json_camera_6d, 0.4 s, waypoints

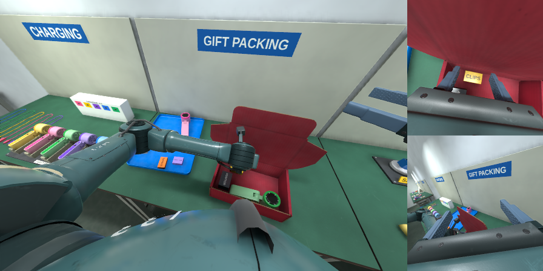R 328 -70 271, -51 -55 67, 86 -35 37, 110. L 144 91 550, 22 18 96, 93 24 -26, 68. Base. Camera 1354, 0 -71 -70
{"right": {"position": [0.328, -0.070, 0.271], "rotation": [-0.034, -0.760, -0.649, 0.861, -0.352, 0.368], "gripper": 0.110}, "left": {"position": [0.144, 0.091, 0.550], "rotation": [0.279, -0.954, 0.114, 0.935, 0.242, -0.259], "gripper": 0.068}, "base": [0.000, 0.000, 0.000]}

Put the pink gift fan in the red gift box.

{"right": {"position": [0.327, -0.070, 0.272], "rotation": [-0.038, -0.760, -0.649, 0.859, -0.356, 0.368], "gripper": 0.110}, "left": {"position": [0.064, 0.095, 0.509], "rotation": [0.286, -0.952, 0.108, 0.934, 0.251, -0.255], "gripper": 0.068}, "base": [0.000, 0.000, 0.000]}
